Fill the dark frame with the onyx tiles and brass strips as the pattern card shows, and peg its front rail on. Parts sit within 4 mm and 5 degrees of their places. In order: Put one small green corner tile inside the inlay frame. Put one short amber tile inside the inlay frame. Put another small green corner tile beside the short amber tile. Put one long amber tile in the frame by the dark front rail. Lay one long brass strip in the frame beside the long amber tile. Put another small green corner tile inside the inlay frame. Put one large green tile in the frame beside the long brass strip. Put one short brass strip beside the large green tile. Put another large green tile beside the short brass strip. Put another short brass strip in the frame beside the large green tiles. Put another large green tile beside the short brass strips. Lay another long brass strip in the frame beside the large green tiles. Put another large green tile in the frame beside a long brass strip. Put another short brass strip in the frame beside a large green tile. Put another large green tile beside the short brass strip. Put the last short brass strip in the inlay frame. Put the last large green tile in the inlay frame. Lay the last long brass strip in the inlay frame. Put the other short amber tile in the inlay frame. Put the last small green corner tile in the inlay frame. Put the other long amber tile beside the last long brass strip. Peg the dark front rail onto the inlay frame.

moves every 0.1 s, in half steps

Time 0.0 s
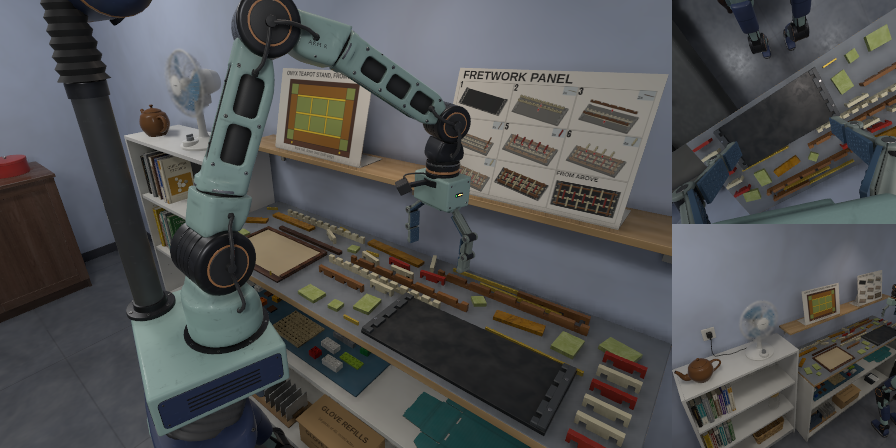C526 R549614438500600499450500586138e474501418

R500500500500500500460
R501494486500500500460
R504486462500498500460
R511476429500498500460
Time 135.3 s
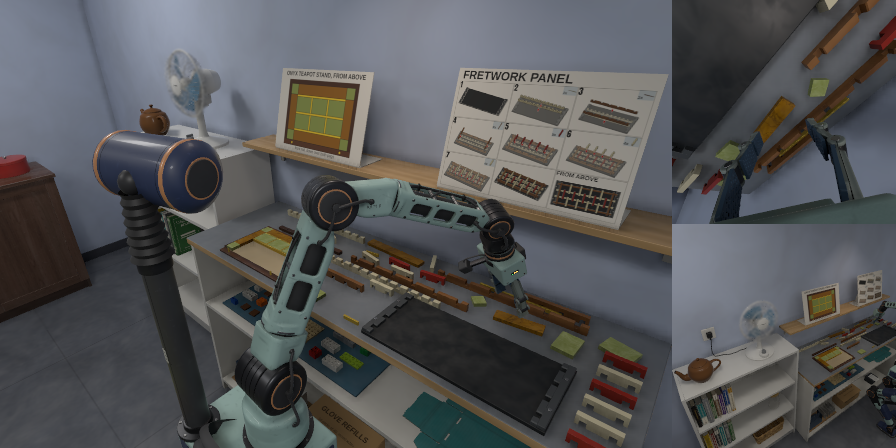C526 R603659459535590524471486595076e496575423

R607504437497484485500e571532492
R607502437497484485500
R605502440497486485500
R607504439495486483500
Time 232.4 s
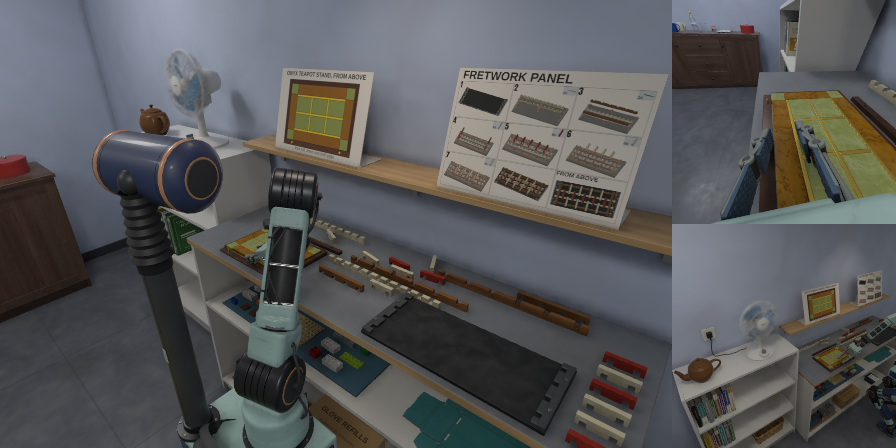C526 R427669546443545569566475571041e477574436

R497484495
R500470500
R521466519496500499500
R544466536492500500484
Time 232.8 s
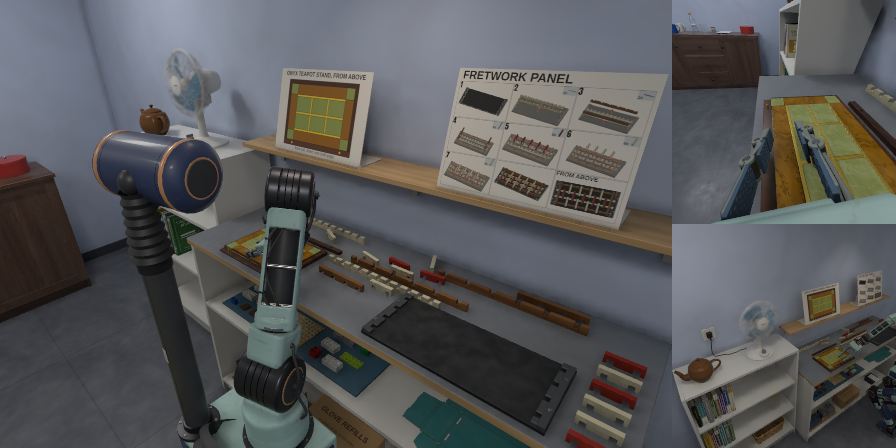C526 R429663547444546569566475571040e476572433

R566474555490502500500
R580484566488502499500
R587492573485502501500e519528547
R589498574488504499500
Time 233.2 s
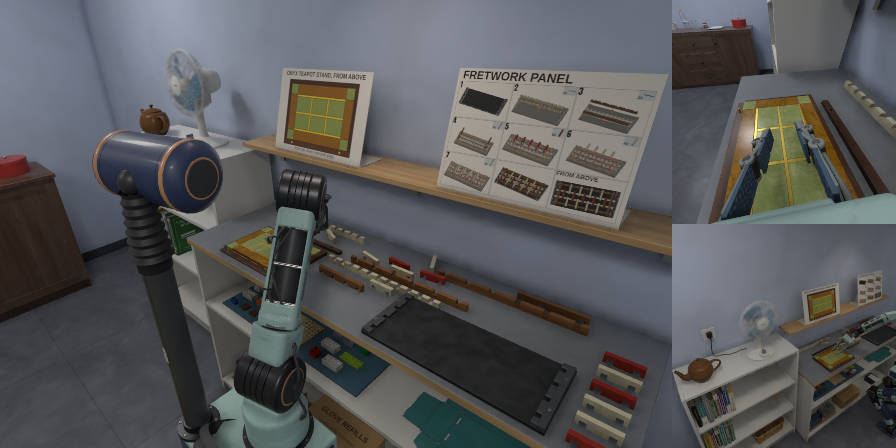C526 R446659560444552565567482572040e481576439

R585504573488504499500
R582506568488504499500
R573514560490502498500
R559518549495502497500
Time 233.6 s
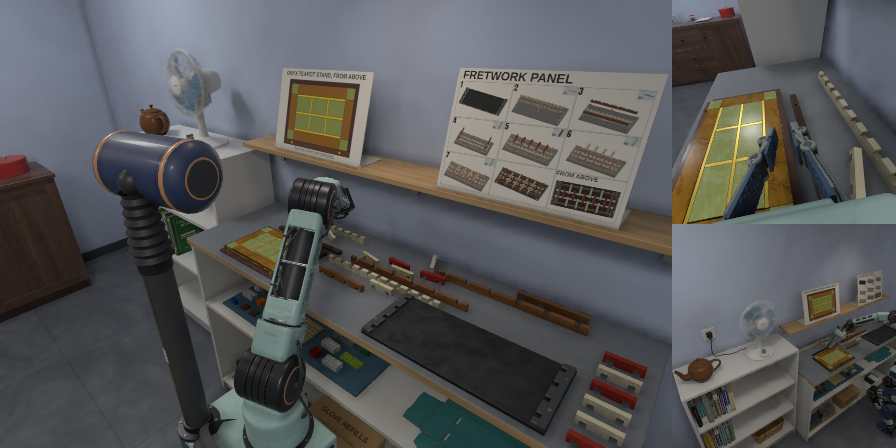C526 R464661575446559560567488573024e485586452

R542516535
R526510522498502498500
R514504511
hold
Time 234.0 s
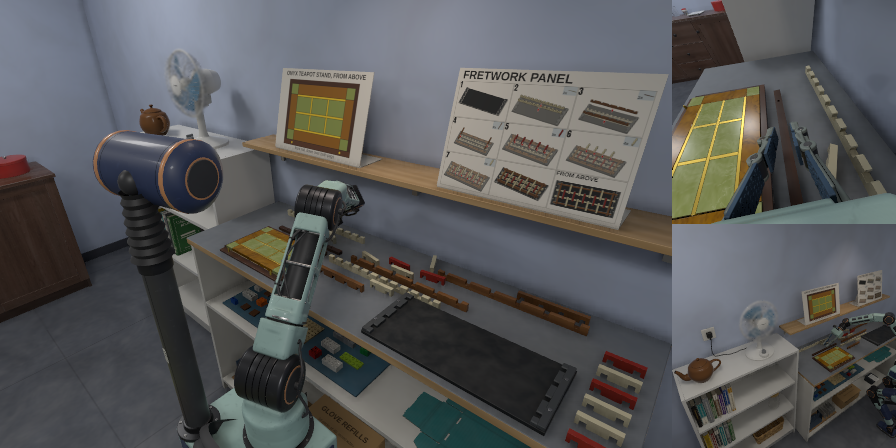C526 R470664580447561559568489573024e487591458

hold
hold
R499516504494502507500
R497530505487502514500
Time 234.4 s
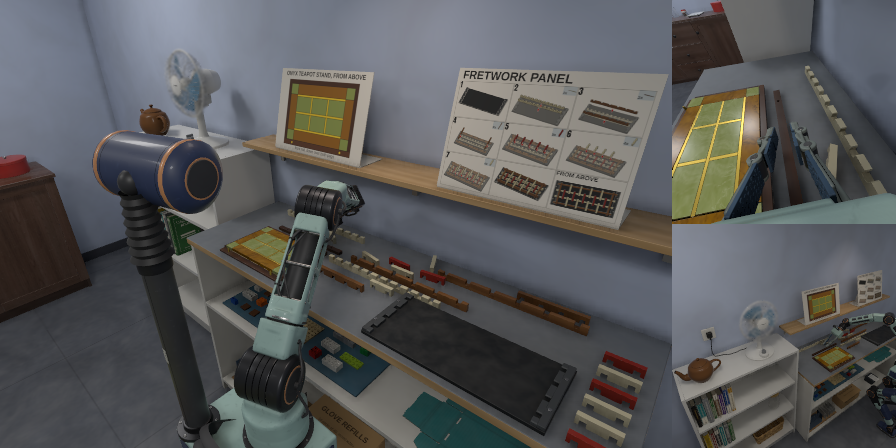C526 R470665580446561558568491572024e487592458

R499536504487500512500
R500528502494500507500
R500520500497500504500
R500512500
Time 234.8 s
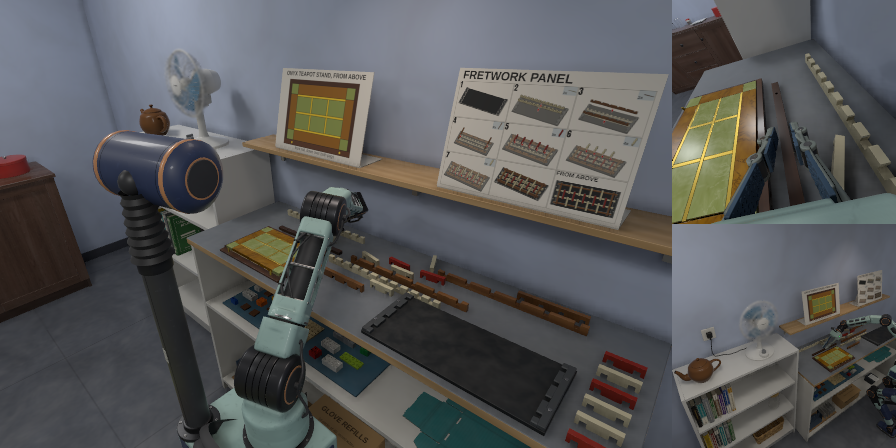C526 R470671581442561555569500572024e489597462

R500504500
hold
hold
R500500500500500500484
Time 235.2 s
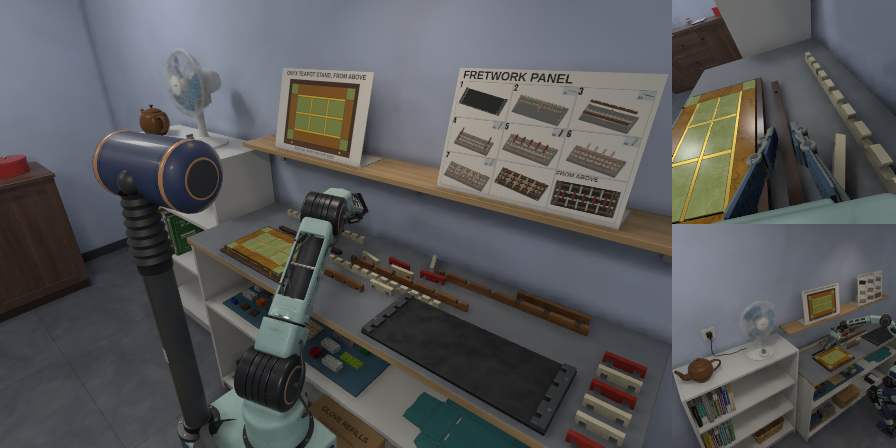C526 R470672581442561555569500573024e489597462

hold
hold
hold
hold
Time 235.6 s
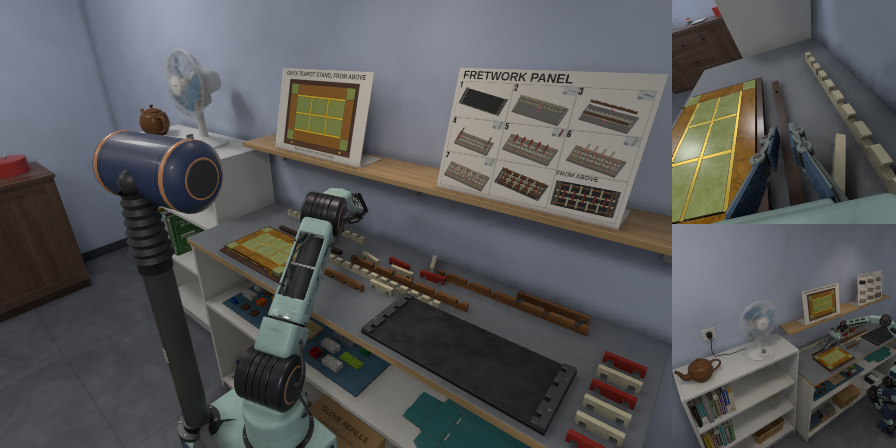C526 R470672581442561554569500573017e489597462

hold
hold
hold
R500484500502500498500
R500470500505500497500
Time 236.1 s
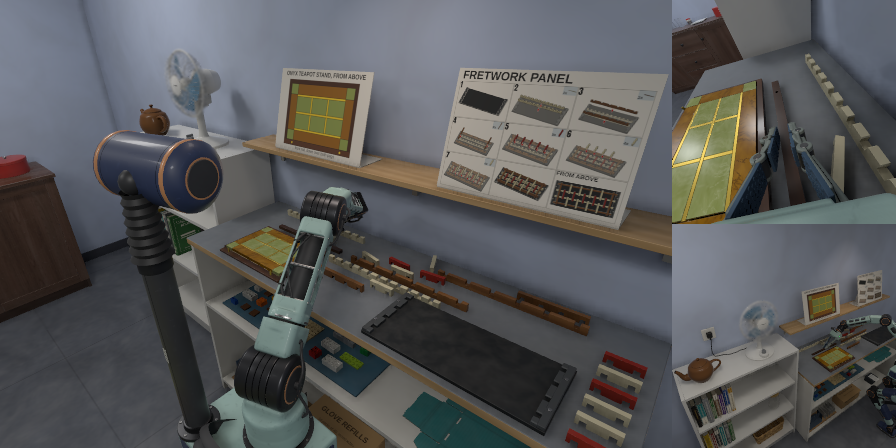C526 R470670581443560555569499573017e489597462

R498462498510500490500
R495462495515500487500
R474460478
R451466459500500500500
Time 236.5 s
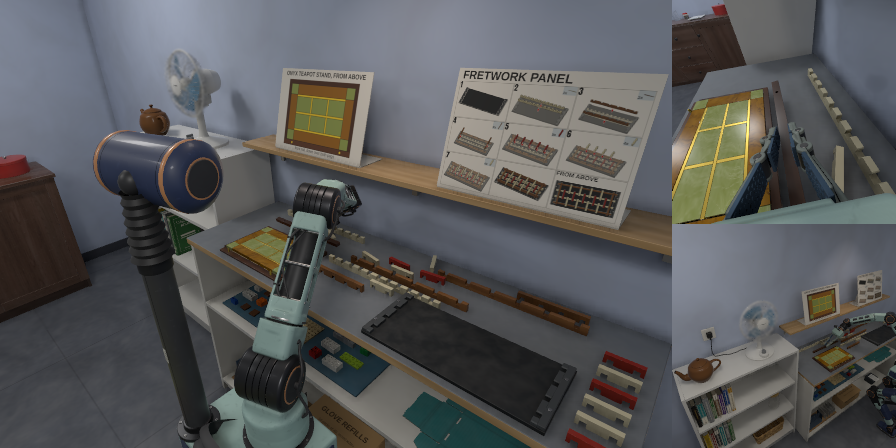C526 R466662578447560560569489572017e486589456

R426476442495500503500
R411486426493500505500
R406494421493500505500
R408498423493498505500
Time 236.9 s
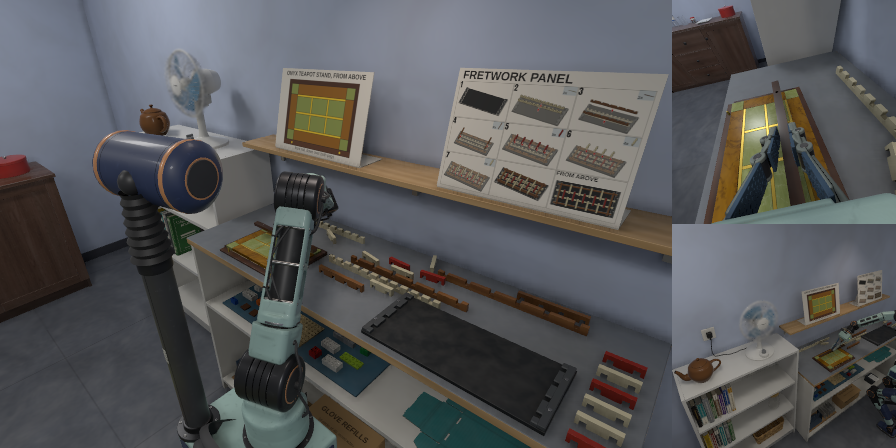C526 R450659564446560558570494572017e479578443

R406504423493498505500
R410510424495498505500
R422516435495498503500
R434522445495498503500
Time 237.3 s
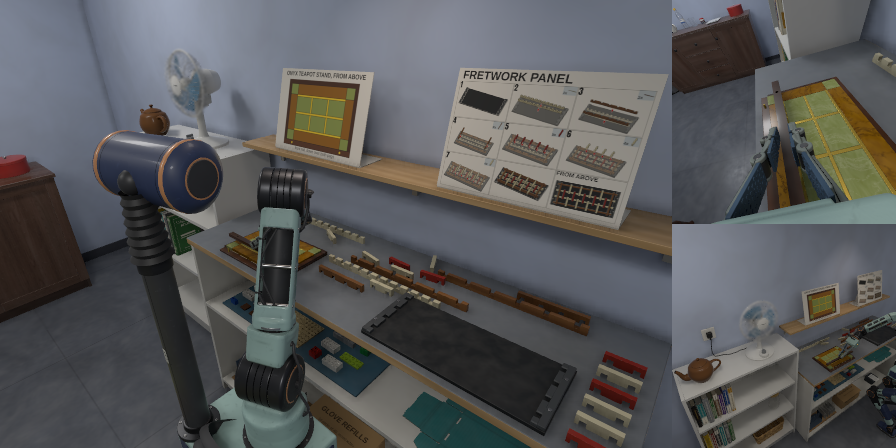C526 R428661547443561556569499572017e472572433

R453518460
R469514473
R484506487
hold
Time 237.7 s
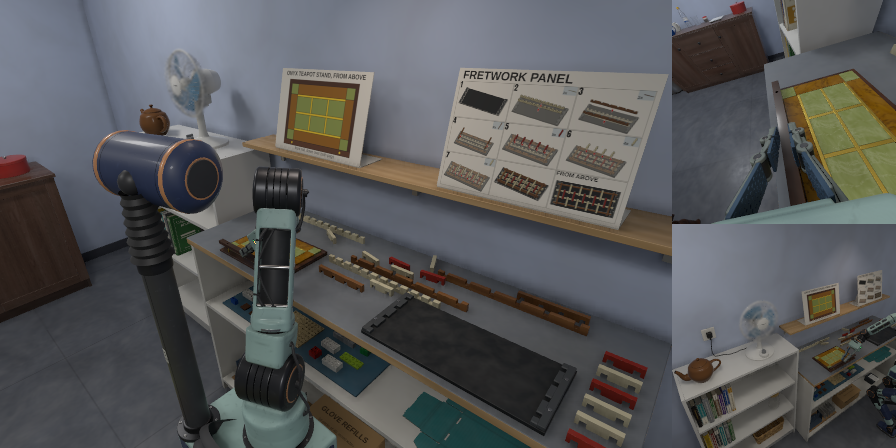C526 R422664542442561555569500572017e470571431

hold
hold
R500506500
R500510500
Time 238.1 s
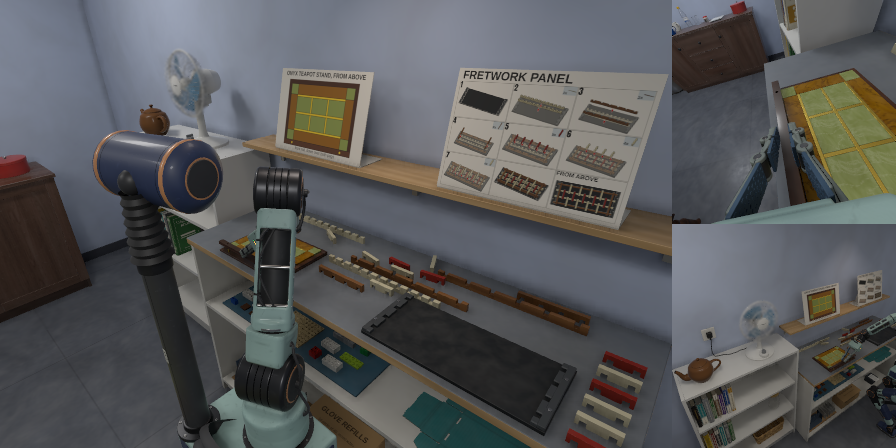C526 R422664542442561555569500573017e470571431

R500510500
R500508500
R500506500
R500506500
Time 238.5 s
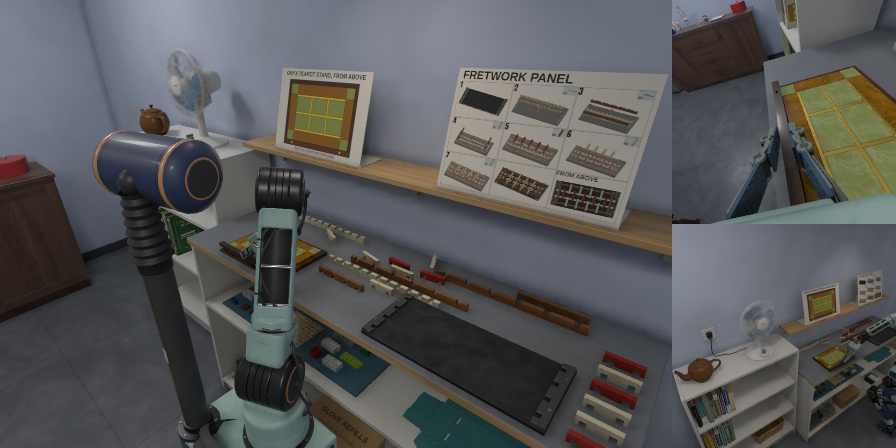C526 R422666542442561555569500573017e471571432

R500508500
R500510500
hold
hold
hold
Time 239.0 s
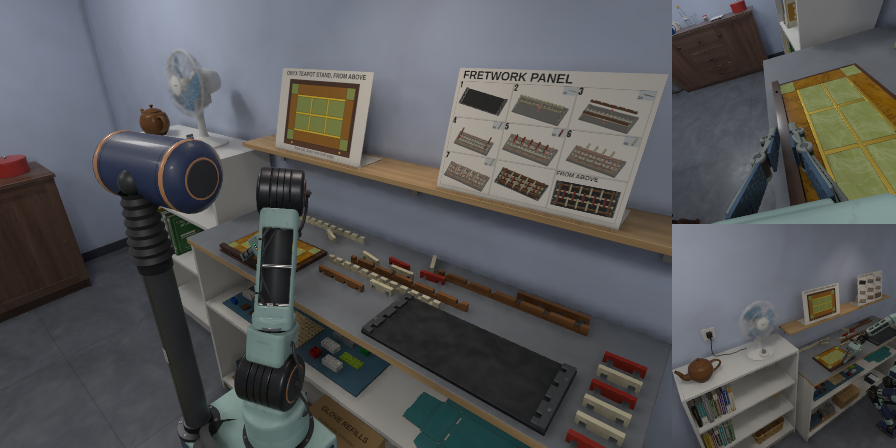C526 R422667542442560555569500573017e471572433

R500500500498500500510
R500500500498500500507
R500500500500500500500
hold
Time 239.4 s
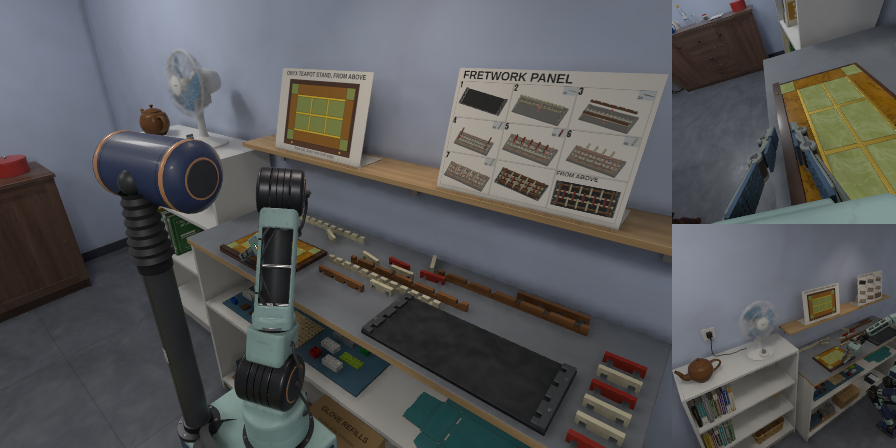C526 R422667542442561554569501573024e471572433

R500496500
R500490500
R500488500500500500476
hold
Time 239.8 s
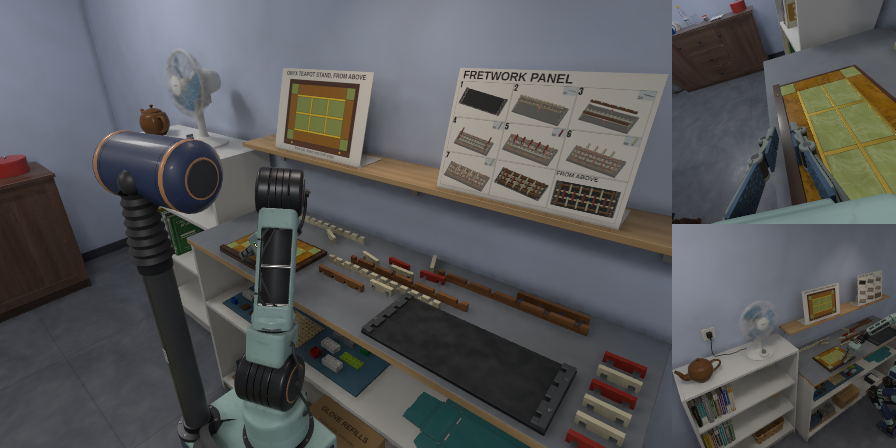C526 R422666542442561554569501573018e471571432

hold
hold
hold
hold
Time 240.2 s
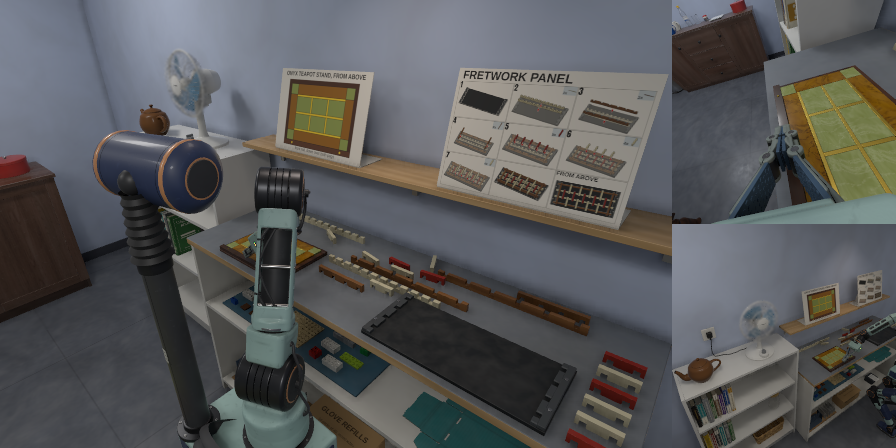C526 R422666542442561554569500573000e471571432

R498504500
R496510499
R496512499
R498510500
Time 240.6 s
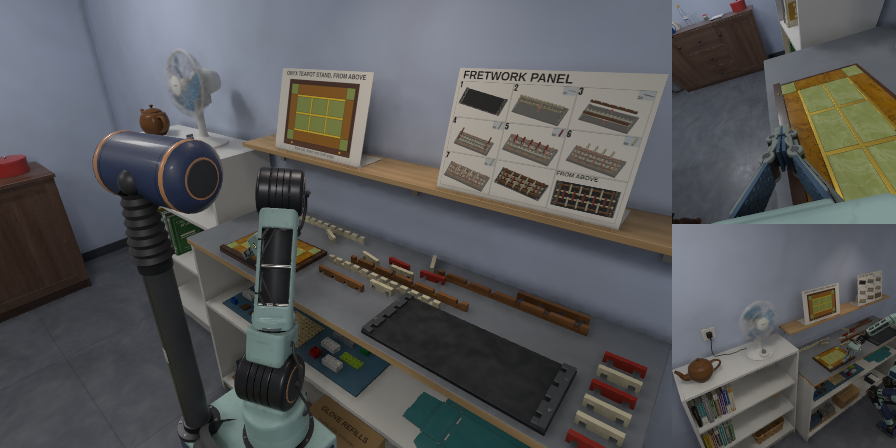C526 R422667542442561554569500573000e471572433

R500508500
R500508500
hold
hold
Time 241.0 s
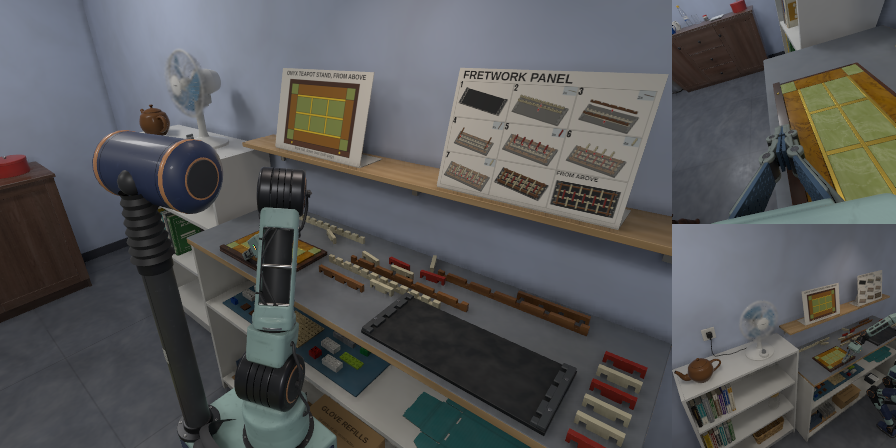C526 R422668542442560555569500573000e471572433

R500496500
R504482501500500500540
R521456498500500500540
R542436496500500500540
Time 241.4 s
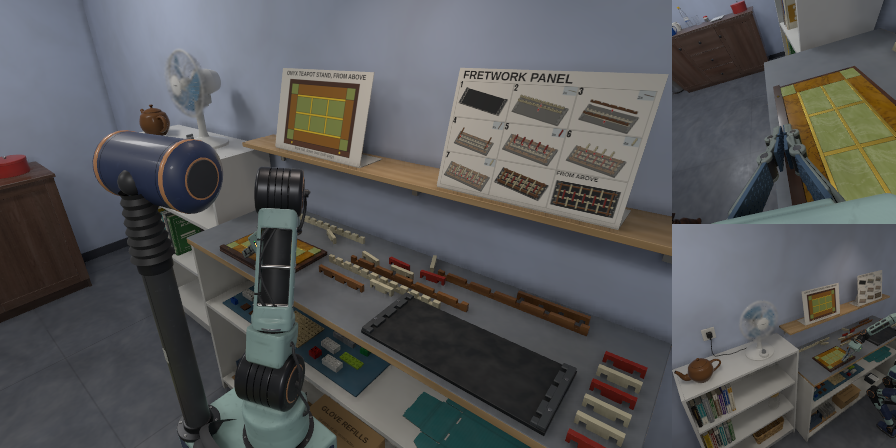C526 R422665542442561554569501573003e471571430

R556430495500500500540
R562436497500500500539
R552452497
R533470499
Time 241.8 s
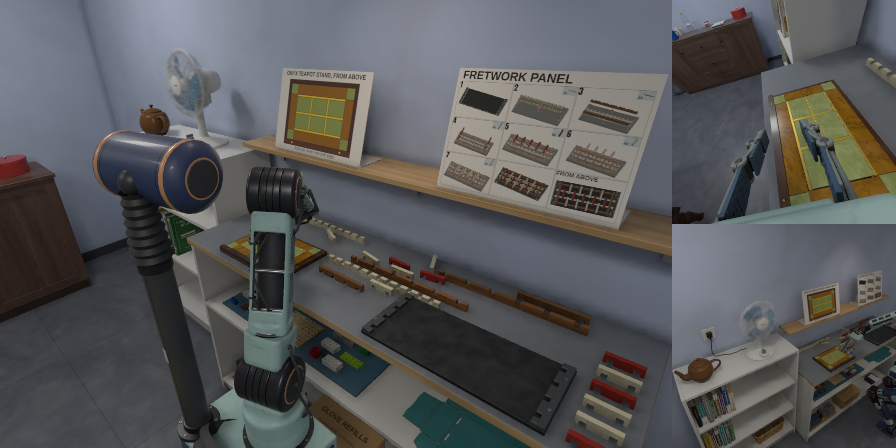C526 R436650541442561555569500573060e470568423

R516486501
R504496501
R500500500
hold
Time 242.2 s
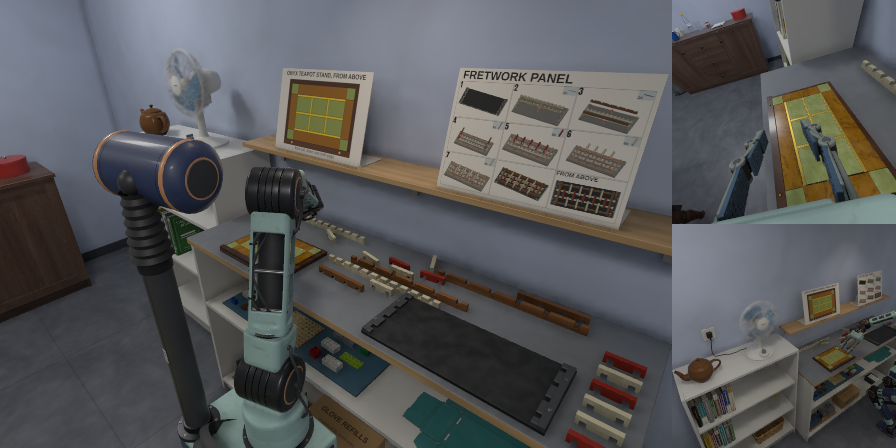C526 R438648541442561555569500573060e470568422

hold
hold
hold
hold
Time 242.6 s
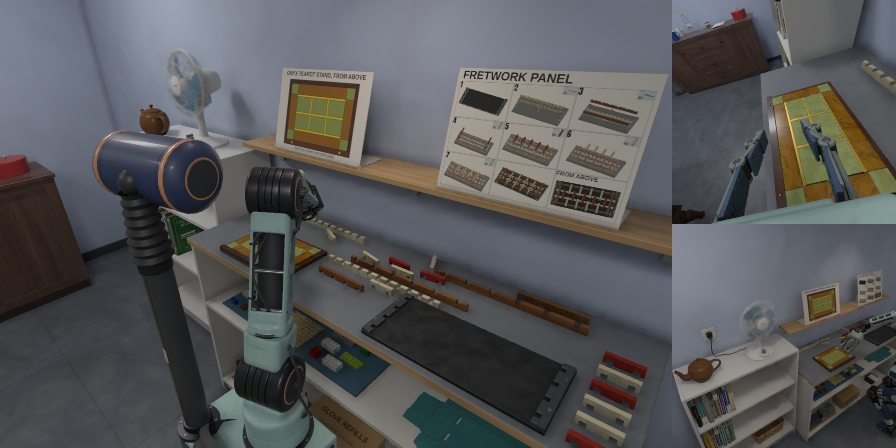C526 R438648541442561555569500573060e470568422

hold
hold
hold
hold
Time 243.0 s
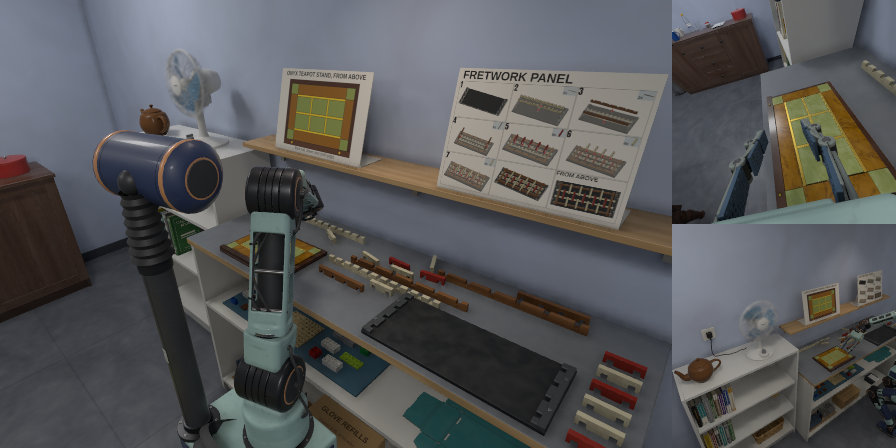C526 R438648541442561555569500573060e470568422

done
